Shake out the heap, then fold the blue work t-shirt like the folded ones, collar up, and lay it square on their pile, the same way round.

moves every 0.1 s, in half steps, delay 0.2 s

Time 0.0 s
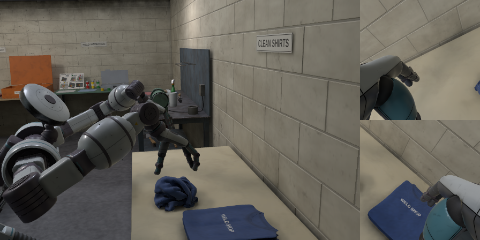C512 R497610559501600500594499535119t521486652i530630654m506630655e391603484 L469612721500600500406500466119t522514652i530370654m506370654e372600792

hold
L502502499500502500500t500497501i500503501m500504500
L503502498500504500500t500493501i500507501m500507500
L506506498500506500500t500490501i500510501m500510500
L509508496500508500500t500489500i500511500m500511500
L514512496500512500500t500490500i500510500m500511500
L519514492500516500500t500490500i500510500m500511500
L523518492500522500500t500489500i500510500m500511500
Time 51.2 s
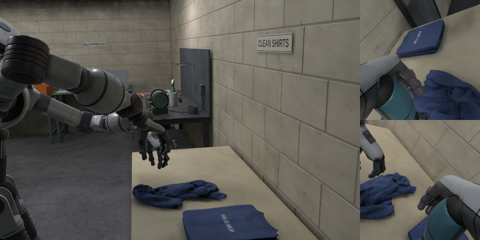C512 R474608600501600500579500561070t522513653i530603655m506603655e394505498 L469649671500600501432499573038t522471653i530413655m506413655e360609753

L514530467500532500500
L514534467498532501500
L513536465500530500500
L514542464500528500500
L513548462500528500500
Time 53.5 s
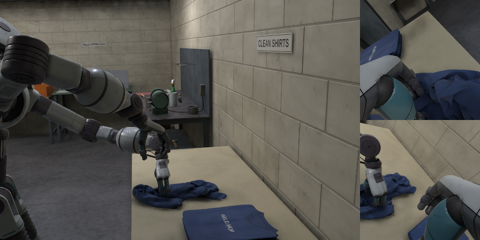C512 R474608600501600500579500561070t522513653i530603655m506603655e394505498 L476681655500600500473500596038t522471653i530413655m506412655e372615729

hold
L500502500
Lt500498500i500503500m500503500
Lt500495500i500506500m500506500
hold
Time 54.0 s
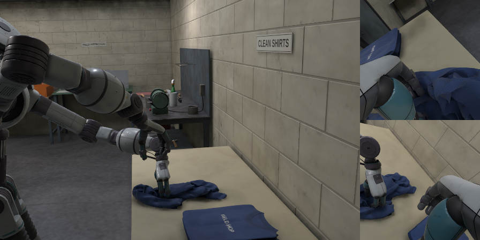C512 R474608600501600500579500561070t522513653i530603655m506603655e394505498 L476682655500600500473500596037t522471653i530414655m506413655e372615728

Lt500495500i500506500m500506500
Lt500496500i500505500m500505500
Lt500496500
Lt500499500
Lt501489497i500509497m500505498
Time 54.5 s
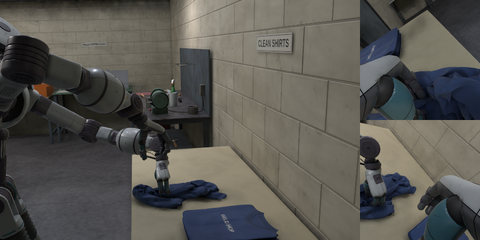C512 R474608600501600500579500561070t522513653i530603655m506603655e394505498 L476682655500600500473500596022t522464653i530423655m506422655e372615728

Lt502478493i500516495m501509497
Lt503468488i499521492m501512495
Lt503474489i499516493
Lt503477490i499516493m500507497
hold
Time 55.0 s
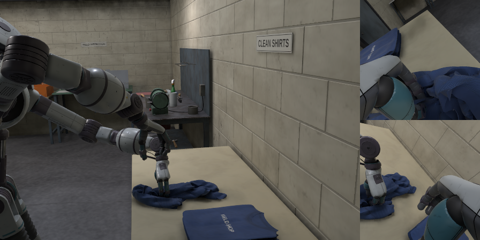C512 R474608600501600500579500561070t522513653i530603655m506603655e394505498 L476682655500600500473500596000t522451650i529432652m506432651e372615728

Lt503477490i501518493
Lt504476490i501519493m500505499
hold
Lt503475490i499520492m500505499
Lt503474489i499521491m500506498
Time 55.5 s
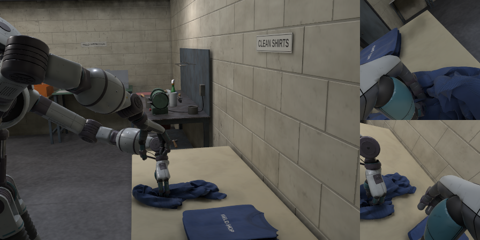C512 R474608600501600500579500561070t522513653i530603655m506603655e394505498 L476682655500600500473500596000t523451650i530431653m506435651e372615728

Lt503473489
Lm501506498
Lt502473488i494521491
hold
Li495523491
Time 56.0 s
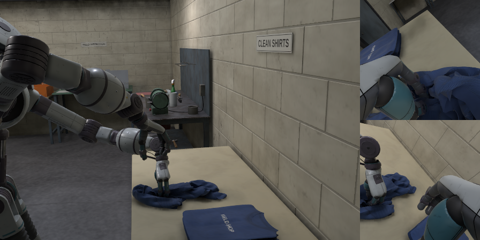C512 R474608600501600500579500561070t522513653i530603655m506603655e394505498 L476682655500600500473500596000t523449651i533431654m506437652e372615728

Lt505473488i501525490m500506497
Lt504472488
Lt503471487i500525489m500507497
hold
Lt503472487i492521490m501507497
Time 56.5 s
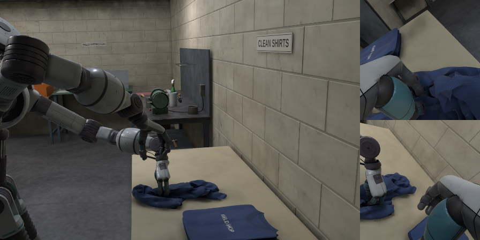C512 R474608600501600500579500561070t522513653i530603655m506603655e394505498 L476682655500600500473500596000t523449651i537434654m506437652e372615728

Li494522490
hold
L500498500
L500492500i501526488
L501486502t505471487
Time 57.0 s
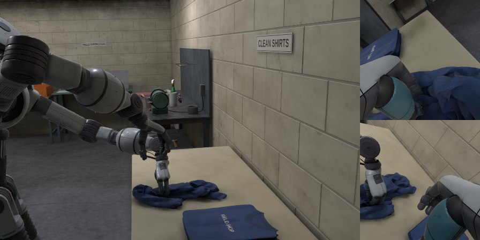C512 R474608600501600500579500561070t522513653i530603655m506603655e394505498 L476682655500600500473500596000t521449651i525430655m506437652e372615728

L501480502i502527488m501508496
L499474503500498500500
L499466503
L499458506
L498450508
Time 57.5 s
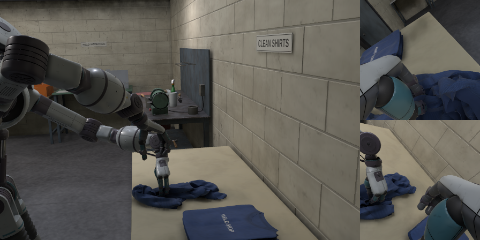C512 R474608600501600500579500561070t522513653i530603655m506603655e394505498 L476675656500600500472500596000t523449651i531431656m506437652e372614731

L496444512498498501500
L497440517
L496438522500496500500e499474532
L496438522e499472534
L493442529500496500500
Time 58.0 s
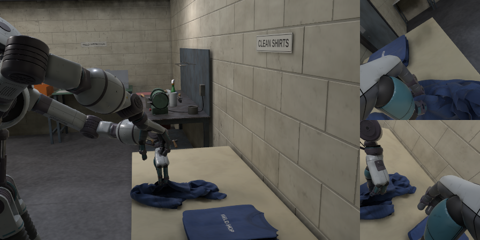C512 R474608600501600500579500561070t522513653i530603655m506603655e394505498 L475662659500600500470500596000t523449651i531431656m506437652e372609737

L491446533499494503500
L489444541498492501500
L488442547500490500500
L485446556500490500500
L482448560499490503500
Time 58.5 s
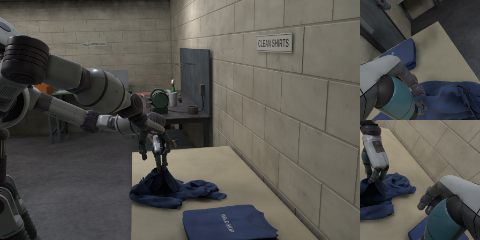C512 R474608599501600500579500561070t522513653i530603655m506603655e394505498 L472648668501600500465500594000t523449651i531431656m506437652e369604747

L482454567499492503500
L481460568500492500500
L479466569500492500500
L479474569500490500500e465482548
L482482570500490500500
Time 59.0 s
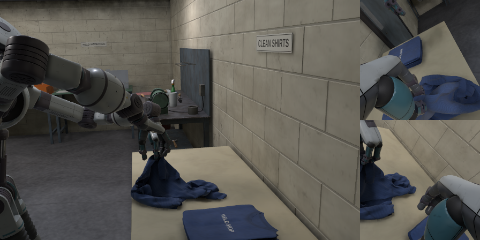C512 R474609600501600500579500561070t522513653i530603655m506603655e394505498 L467637685501600500457500591000t523449651i531431656m506437652e361601759

L482490567501490502500
L481500565499490503500
L481500565498488501500
L483500569500488500500
L481502568500488500500
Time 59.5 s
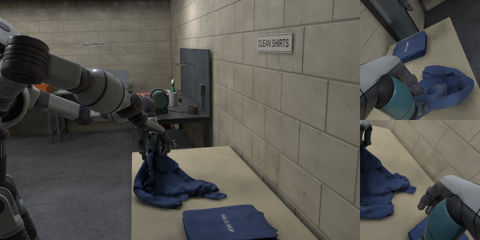C512 R474609599501600500579500561070t522513653i530603655m506603655e394505498 L462634703500600499448501585000t523449651i531431656m506437652e351599769

L481506568501488502500
L479508569501488502500
L482508570500488500500
L482514567500488500500e457494529
L482516563500490500500e460494527
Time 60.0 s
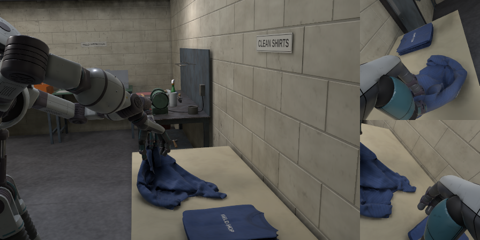C512 R474608600501600500579500561070t522513653i530603655m506603655e394505498 L457636721500600500440500580000t523449651i531431656m506437652e340598777

L483514557502490499500
L487514549500492500500
L490514543500494500500
L492514534500494500500
L490514528
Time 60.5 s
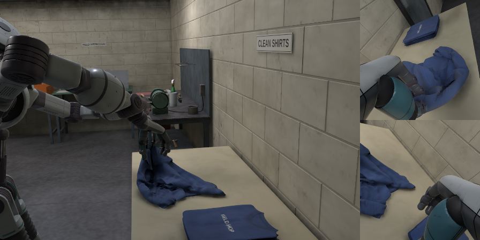C512 R474608600501600500579500561070t522513653i530603655m506603655e394505498 L454640734500600500434500575000t523449651i531431656m506437652e332597782

L493510522501496502500
L496506515
L498504508
hold
hold
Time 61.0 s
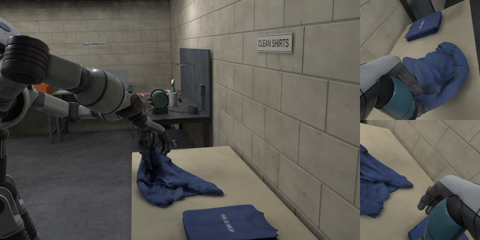C512 R474608600501600500579500561070t522513653i530603655m506603655e394505498 L452642738500600500432500574000t523449651i531431656m506437652e329598783

hold
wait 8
R499502506t500503500i500497500m500497500
R498504511t500507500i500494500m500493500
R499510520500504500500t500510500i500491500m500490500
R498512526500506500500t500511500i500489500m500489500
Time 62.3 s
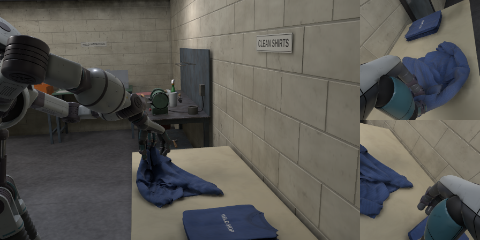C512 R473609600501600500579500561065t522515653i530600655m506600655e395505499 L452642738499600500432500574000t523449651i531431656m506437652e329598783

R497518536500506500500t500510500i500489500m500490500
R496522544500508500500t500508500i500494500m500495500
R494528552500510500500t500502500i500496500m500496500
R494532559500512500500t500499500m500499500
R494538567502514499500t500504499i500494499m500497499
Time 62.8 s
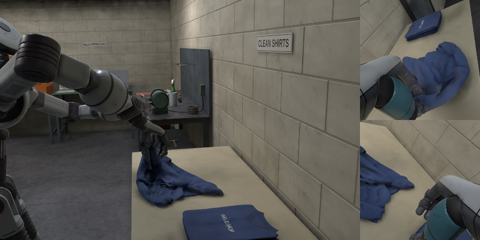C512 R472614610500600499583500555039t522528653i530588655m506588655e403505506 L452642738499600500432500574000t523449651i531431656m506437652e329598783

R492542570502516499500t500501500i500499500m500499500
R492546570502516499500t500503500i500498500m500499500
R492548570500514500500t499500500i500502500m500501500 L500500500499500498500
R491550569500514500500
R491550569500514500500
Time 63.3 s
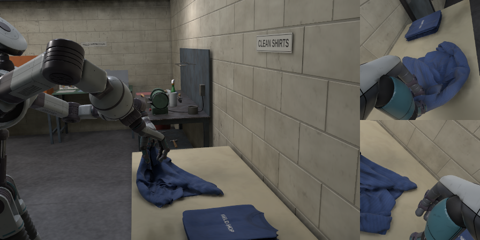C512 R471624627500600500590500544035t522530653i530585655m506586654e417509522 L453642738500600500432500574000t523449651i531431656m506437652e329598783

R491550566502516499500
R493552565501516497500
R492554563501516497500
R492554563500514500500
R491556562500514500500
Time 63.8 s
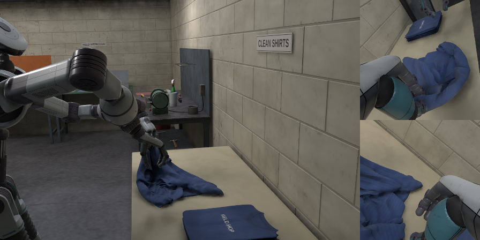C512 R469637644500600500595500531036t521530653i530586654m506587654e430518542 L452642738500600500432500574000t523449651i531431656m506437652e328598783

R491556562500514500500e534530590
R493550550502514499500e526512593
R497526531
L499498503
R499500498
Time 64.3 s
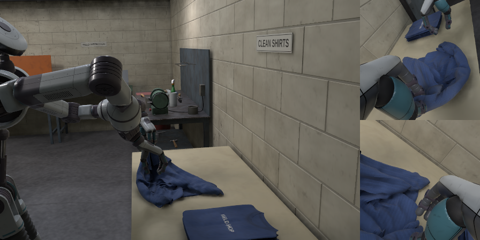C512 R467650658499600500598500520036t521530653i530586654m506587654e437523562 L453642738500600500432500574000t523449651i531431656m506437652e328598783

R499500496500500500500
hold
R501500502
hold
hold
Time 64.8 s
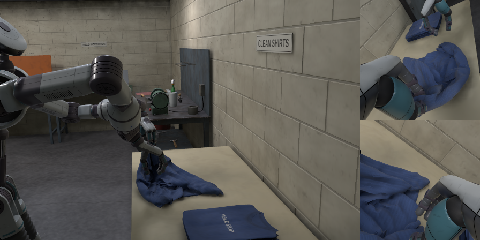C512 R467650657500600500598500520036t521530653i530586654m506587654e437523562 L453642738500600500432500574000t523449651i531431656m506437652e328598783

R500498500
hold
hold
L500500500
hold
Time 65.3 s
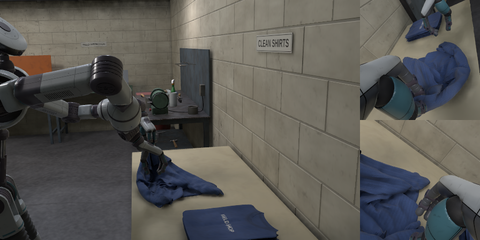C512 R467650658500600500598500520036t521530653i530586654m506587654e437523562 L453642738500600500432500574000t523449651i531431656m506437652e328598783

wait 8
R501498497
R504496492
R509492484499502498500
R513488477499504498500
R516484470499504498500
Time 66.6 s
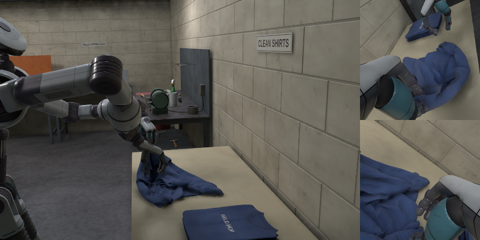C512 R468649656500600500598500520036t521530653i530586654m506587654e437522561 L453642738500600500432500574000t523449651i531431656m506437652e328598783

R518482462498504497500
R520480455498506497500
R523476448498506497500
R525472445498508497500e483488449
R527470439498508497500e479490444
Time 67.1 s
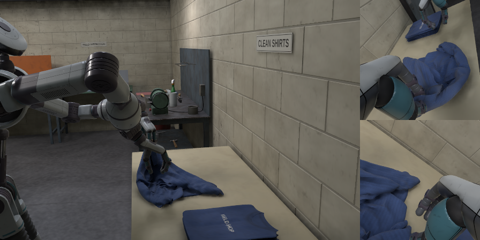C512 R473644646502600499599498515036t521530653i530586654m506587654e434519553 L452642738500600500432500574000t523449651i531431656m506437652e328598783

R525470433498510497500e476490442
R524466428498510497500e471486438
R521464423498510497500e468486435
R518468418498510497500e466490431
R517466417498512497500e461492427
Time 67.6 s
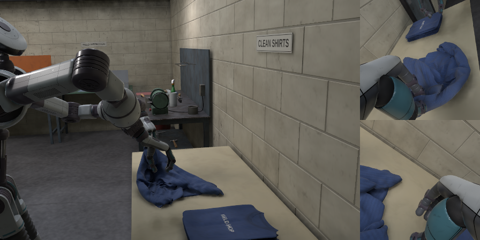C512 R479635627506600497600495507036t521530653i530586654m506587654e427516537 L452642738500600500432500574000t523449651i531431656m506437652e328597783

R515460415499512496500e454492425
R510464414499512498500e452496424
R503472411499512498500
R500470413501512497500
R496472414502512499500
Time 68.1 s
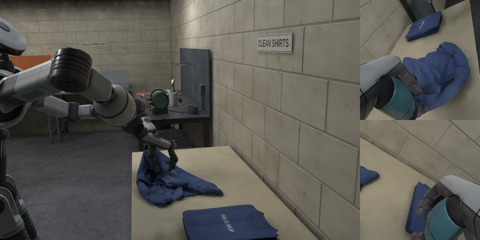C512 R482627607508600496600492497036t521530653i530586654m506587654e416515517 L452642738500600500432500574000t523449651i531431656m506437652e328598783

R491476417503512501500
R487478420503512501500
R483480425503512501500
R482484426503512501500
R478486431504510502500
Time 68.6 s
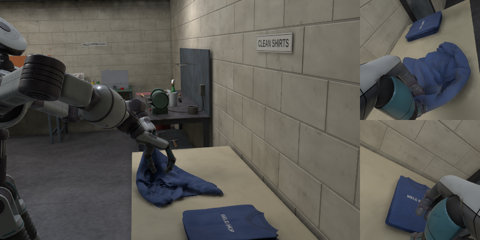C512 R479620584508600499599492486036t521530653i530586654m506587654e400520498 L452642738500600500432500574000t523449651i531431656m506437652e328598783

R476488432502508503500
R478490435
R479494440499502503500
R481498446
R483502453498498504500
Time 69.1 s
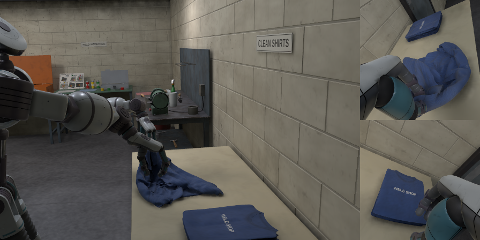C512 R474618569506600500598494481036t521530653i530586654m506587654e382533482 L452642738500600500432500574000t523449651i531431656m506437652e328598783

R484504462496494505500
R486504471496492505500
R488508479498492504500e461560485
R488510486498490504500e468570492
R489512495498488504500e475574495
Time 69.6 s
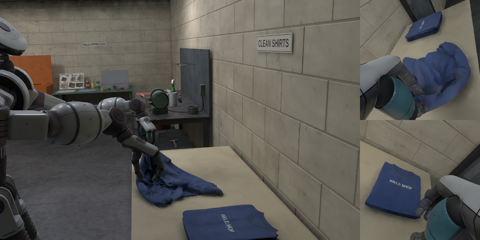C512 R470619560503600499599497486036t521530653i530586654m506587654e370549475 L453642738500600500432500574000t523449651i531431656m506437652e328598783

R489510505499486503500e478574500
R488518511501486504500e483572504
R491514516501486504500e487570506
R494510521501486502500e493566512
R496510527501484502500e497564514
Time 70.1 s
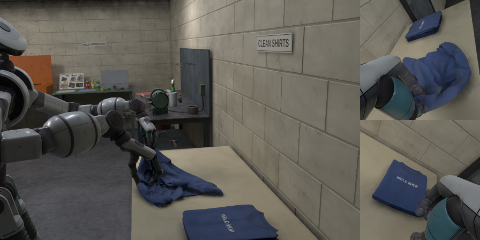C512 R467622561500600498600500497036t521530653i530586654m506587654e365567475 L452642738500600500432500574000t523449651i531431656m506437652e328598783

R495510532501484502500e502564518
R496508534501484502500e506558520
R496508534501484502500e506554520
R499504534503484501500e507552522
R500504536503486501500e511548524
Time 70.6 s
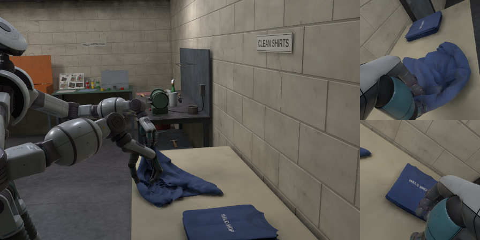C512 R466624570499600499599502513036t521530653i530586654m506587654e365582479 L453642738500600500432500574000t523449651i531431656m506437652e328598783

R500502536502486499500e510542522
R499498534502486499500e510536522
R498502530500488500500e511534519
R500500529502490499500e511530519
R501500526502490499500e510524515
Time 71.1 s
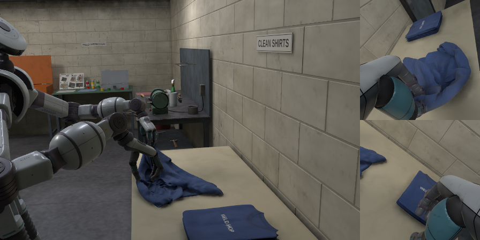C512 R466625578499600499597501523036t521530653i530586654m506587654e368593485 L453642738500600500432500574000t523449651i531431656m506437652e328598783

R500496522502490499500e510516515
R499500517500492500500e508516512
R500496514e507512510
R499500510500498500500e503508505
Re502504503
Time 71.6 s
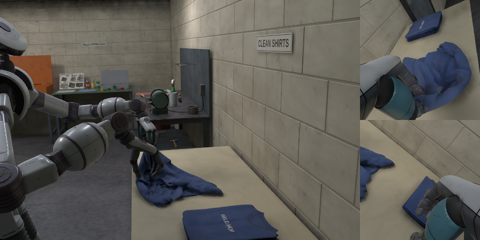C512 R466624583500600500595500530036t521530653i530586654m506587654e370597488 L452642738500600500432500574000t523449651i531431656m506437652e328598783

hold
hold
hold
hold
hold
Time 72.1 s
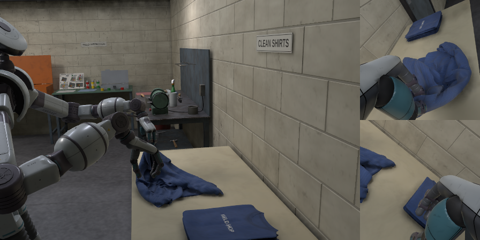C512 R466624584500600500595500530036t521530653i530586654m506587654e371598488 L453642738500600500432500574000t523449651i531431656m506437652e328598783

R501500497
hold
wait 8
R499500506
R499500513
R501502523
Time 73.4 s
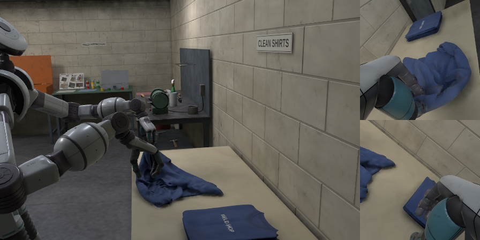C512 R466624583500600500595500530036t521530653i530586654m506587654e371598488 L452642738500600500432500574000t523449651i531431656m506437652e328598783

R502504532
R502506542502502499500
R501508552502504499500
R501512562500504500500
R500516572500504500500
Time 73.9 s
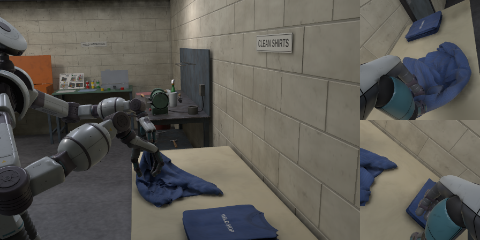C512 R466625591500600500596500529036t521530653i530586654m506587654e375604495 L453642738500600500432500574000t523449651i531431656m506437652e328598783

R501520581500504500500
R500524587499504498500
R500528587499506498500
R499530585500506500500
R499532582500506500500
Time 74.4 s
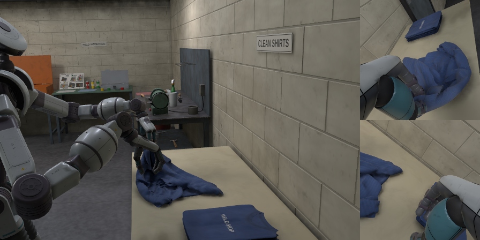C512 R466630610500600500597500526036t521530653i530586654m506587654e385617512 L453642738500600500432500574000t523449651i531431656m506437652e328598783

R499534582
R498538580501504497500
R498538580502506499500
R499540578500506500500
R498540576500504500500
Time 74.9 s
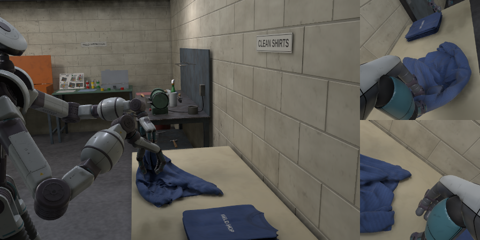C512 R466639631500600500598500521036t521530653i530586654m506587654e391628531 L453642738500600500432500574000t523449651i531431656m506437652e328598783

R498542573499504498500
R496546573501506497500
R497546572502506499500
R497546572500506500500e502522561
R498546573500508500500
